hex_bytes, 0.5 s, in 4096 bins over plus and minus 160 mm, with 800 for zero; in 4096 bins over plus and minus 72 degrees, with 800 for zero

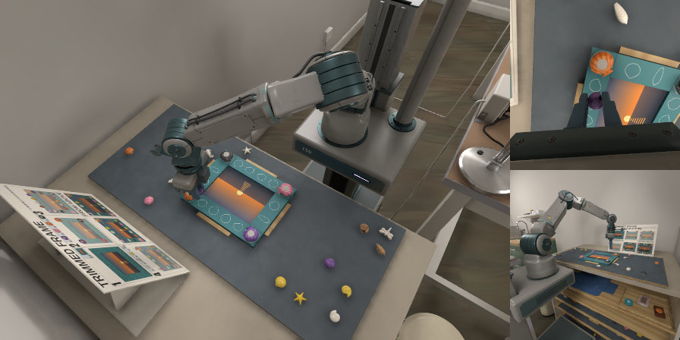R -190 770 478, 0 100 -1, 30 1 96, 20. Base. Camera 864, -3 82 58, 100 4 0

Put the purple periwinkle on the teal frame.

7FD80AA28809807800D19800800800
